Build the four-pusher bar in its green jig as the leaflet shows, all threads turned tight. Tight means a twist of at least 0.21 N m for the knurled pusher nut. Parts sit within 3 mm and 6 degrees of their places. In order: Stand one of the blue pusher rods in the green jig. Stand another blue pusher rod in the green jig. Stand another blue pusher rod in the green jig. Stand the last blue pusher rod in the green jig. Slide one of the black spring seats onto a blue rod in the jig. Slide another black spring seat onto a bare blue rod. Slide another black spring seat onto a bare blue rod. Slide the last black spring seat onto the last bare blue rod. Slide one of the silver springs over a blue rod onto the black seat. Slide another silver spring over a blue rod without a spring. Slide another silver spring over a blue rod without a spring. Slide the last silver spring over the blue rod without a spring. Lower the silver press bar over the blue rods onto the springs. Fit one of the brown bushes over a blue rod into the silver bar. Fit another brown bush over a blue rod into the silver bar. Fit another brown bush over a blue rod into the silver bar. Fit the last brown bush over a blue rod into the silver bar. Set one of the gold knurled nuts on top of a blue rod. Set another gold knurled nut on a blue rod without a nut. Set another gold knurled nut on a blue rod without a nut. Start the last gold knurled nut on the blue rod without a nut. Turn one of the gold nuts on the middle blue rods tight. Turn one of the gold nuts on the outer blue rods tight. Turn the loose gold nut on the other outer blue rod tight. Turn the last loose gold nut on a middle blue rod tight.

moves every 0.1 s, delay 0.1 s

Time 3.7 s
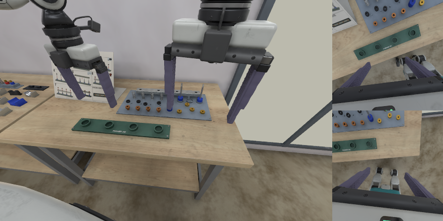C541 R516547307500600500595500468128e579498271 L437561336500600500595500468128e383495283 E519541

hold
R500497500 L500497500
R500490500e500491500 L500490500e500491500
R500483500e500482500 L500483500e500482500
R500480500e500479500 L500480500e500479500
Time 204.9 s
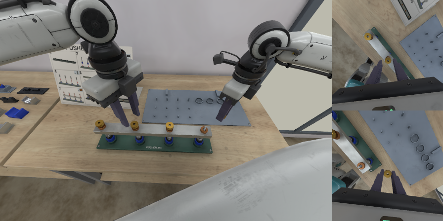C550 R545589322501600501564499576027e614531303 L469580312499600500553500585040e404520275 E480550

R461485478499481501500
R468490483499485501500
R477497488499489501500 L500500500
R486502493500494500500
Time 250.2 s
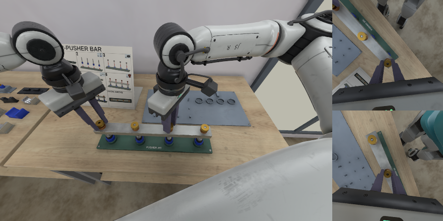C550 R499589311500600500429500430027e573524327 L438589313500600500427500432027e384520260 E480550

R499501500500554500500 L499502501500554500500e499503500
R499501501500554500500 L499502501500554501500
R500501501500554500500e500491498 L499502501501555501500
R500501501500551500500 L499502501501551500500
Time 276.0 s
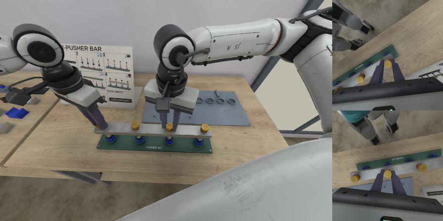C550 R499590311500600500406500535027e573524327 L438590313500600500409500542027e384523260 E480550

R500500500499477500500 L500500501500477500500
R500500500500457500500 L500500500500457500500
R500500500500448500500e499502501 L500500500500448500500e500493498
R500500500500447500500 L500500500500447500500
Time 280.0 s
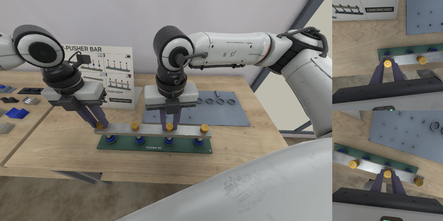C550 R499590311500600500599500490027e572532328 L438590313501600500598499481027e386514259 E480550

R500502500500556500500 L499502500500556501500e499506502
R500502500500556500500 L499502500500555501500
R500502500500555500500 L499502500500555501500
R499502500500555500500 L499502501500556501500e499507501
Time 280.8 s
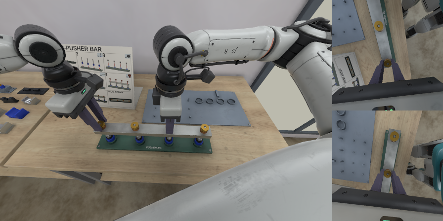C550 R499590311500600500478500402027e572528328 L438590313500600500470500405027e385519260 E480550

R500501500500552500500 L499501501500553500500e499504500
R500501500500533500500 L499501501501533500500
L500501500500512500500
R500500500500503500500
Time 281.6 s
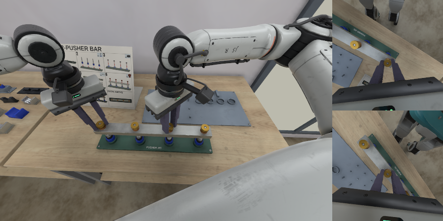C550 R499590311500600500426500433027e572527327 L438590313500600500420500440027e384521260 E480550

R500500500500541500500 L500501500500542500500
R500500500500550500500 L500501500500550500500e499504500
R500500500500548500500 L500501500500548500500
R500500500500531500500 L499500500500530500500
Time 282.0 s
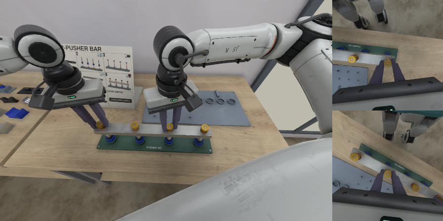C550 R499590311500600500401500487028e573526327 L438590313500600500400500496027e384523260 E480550

L499500500500511500500
L499500500
hold
R500500500500500500540 L499500500500500501540
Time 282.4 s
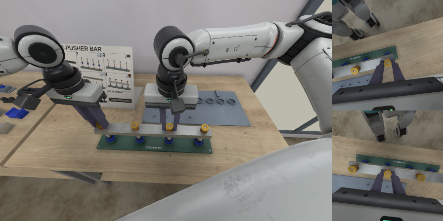C550 R499590311500600500400500504027e573525327 L438590313501600500401500513027e384523260 E480550

R500500500500500500540 L499500500500500501540
R500500500500500500540 L499500500500500500540
R500500500500500500540 L499500500500500500540
R500500500500500500540 L500500500500500500523
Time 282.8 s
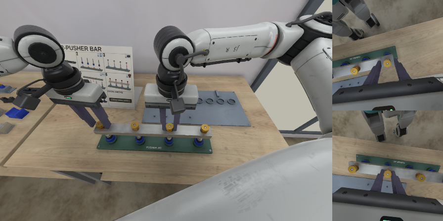C550 R499590311500600500400500504045e573526327 L438590313500600500401500513067e384523260 E480550

R500501500500500500525
hold
hold
R500497500 L500498500
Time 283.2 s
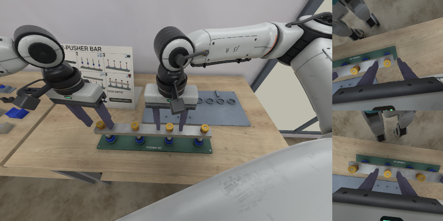C550 R499591311500600500400500505067e573526327 L438590313500600500401500513071e384523260 E480550

R500486500 L500485500
R501474501 L499471500500499500500e501484497
R507466502500499500500 L491463498500493500500e498481492
R514462503500497500500 L481461496500485500500e495481487
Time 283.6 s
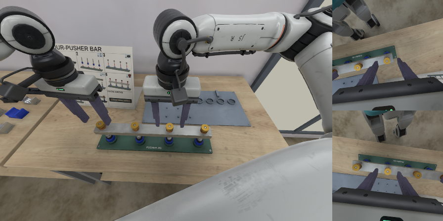C550 R501581312500600500400500504070e574521326 L436580313500600500400500508071e384518258 E480550

R524464505500495500500 L468466494500476500500
R533470507500493500500 L459472493500469500500
R533477506500493499500 L460478494500469500500
R528483505500494499500 L467483495499474500500
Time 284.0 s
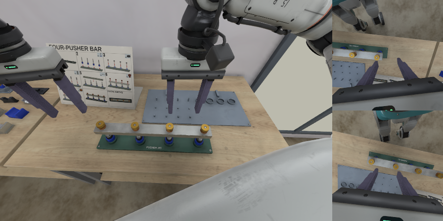C550 R513567314499600500400499495070e586518321 L420567310500600501406501467071e378513248 E480550

R520488504500496499500e517497491 L476489496499482500500
R513492503500497499500e512495493 L484493498500488501500
R506496502e505497497 L492496499500494501500
Re501501500
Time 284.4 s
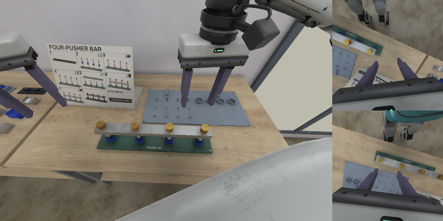C550 R519563315500600500401500490070e591516318 L413563309500600500414500448071e376512245 E480550

L500501500
hold
hold
hold
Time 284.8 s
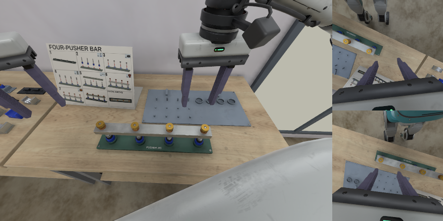C550 R519563316500600500401500490070e591516318 L413563309500600500414500449071e377512245 E480550

hold
hold
hold
hold
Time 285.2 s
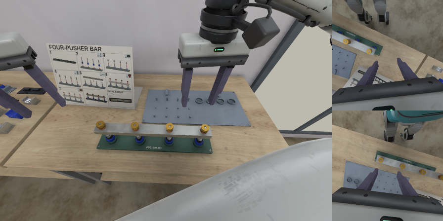C550 R519563316500600500401500490070e591516318 L413563309500600500414500449071e377512245 E480550

hold
hold
hold
hold
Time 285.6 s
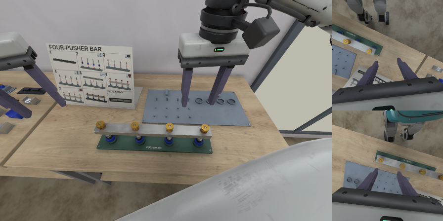C550 R519563316500600500401500490070e591516318 L413563309500600500414500449071e377512245 E480550

done
